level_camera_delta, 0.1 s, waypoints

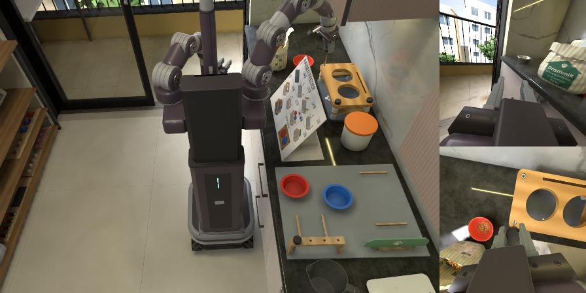R 508 1037 1491, 24 97 9, 38 0 -93, 28. L -9 1207 1637, 45 0 89, 89 0 -45, 36. Base. Camera 1260, -3 77 64, 100 4 0

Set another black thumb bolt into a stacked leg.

R499526501500500500490 L500499500500500500500 B501500500
